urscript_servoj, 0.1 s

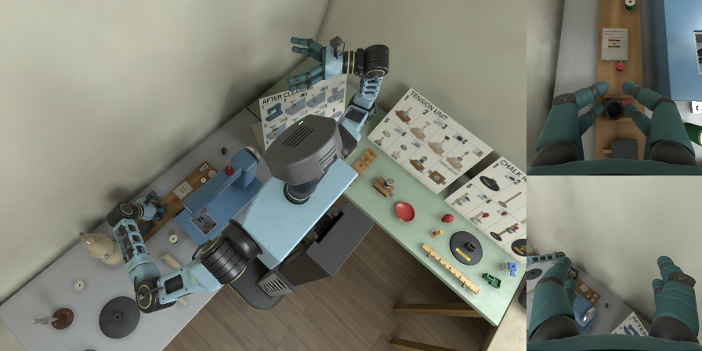R joints 13 61 66 142 -65 89 -78, 304 -265 614, 78 56 -28, 61 -79 10, 112, tips 19 -66 131, 19 66 131, -19 66 131, -19 -66 131. L joints 18 45 -32 83 83 -72 9, 448 225 52, 1 -57 -82, -100 -1 0, 17, tips 19 18 130, 19 -15 130, -19 -23 132, -19 22 132. Torso joints 806. Base. Camera -2 308 1290, 18 -35 -92, -73 -68 12
servoj([0.2193, 1.0638, 1.1475, 2.4708, -1.1382, 1.5495, -1.3700]) # right
rq_move(0) # right
set_thumb([0.019, -0.066, 0.131]) # right
set_index([0.019, 0.066, 0.131]) # right
set_middle([-0.019, 0.066, 0.131]) # right
set_ring([-0.019, -0.066, 0.131]) # right
servoj([0.3133, 0.7811, -0.5613, 1.4523, 1.4425, -1.2486, 0.1561]) # left
rq_move(217) # left
set_thumb([0.019, 0.018, 0.130]) # left
set_index([0.019, -0.015, 0.130]) # left
set_middle([-0.019, -0.023, 0.132]) # left
set_ring([-0.019, 0.022, 0.132]) # left
set_torso([0.806])
set_base([0.000, 0.000, 0.0000])

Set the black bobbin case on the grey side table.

servoj([0.3145, 0.7998, -0.5510, 1.4883, 1.4515, -1.2665, 0.1823]) # left
rq_move(201) # left
set_thumb([0.019, 0.020, 0.131]) # left
set_index([0.019, -0.020, 0.132]) # left
set_middle([-0.019, -0.019, 0.131]) # left
set_ring([-0.019, 0.020, 0.132]) # left
set_base([0.000, 0.000, 0.0001])
